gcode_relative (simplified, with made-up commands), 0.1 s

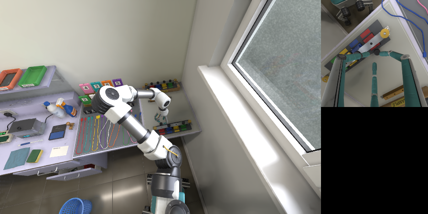R 115 -545 84, 0 0 -100, 65 -76 0, 36, tips 0 -24 199, 21 12 200, -21 12 200. Base. Head -84 56. Camera 82 -80 997, 6 -55 -83, -99 -11 0

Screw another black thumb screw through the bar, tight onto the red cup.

G91 G1 X1.2 Y-0.8 Z-7.9 A0.1 B-0.1 C6.3 S35.9
